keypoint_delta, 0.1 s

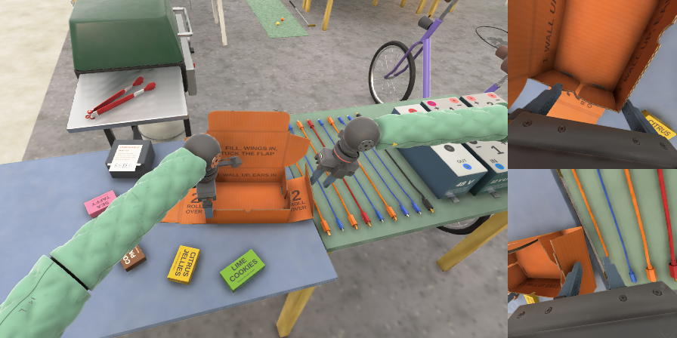R 232 677 557, -30 95 2, 95 30 5, 38. L -100 686 498, -2 99 13, 15 13 -98, 106. Base. Camera 759, 4 75 66, 100 -5 0

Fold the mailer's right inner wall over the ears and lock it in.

R483493489450469515487504524 L499509503501496496503506488
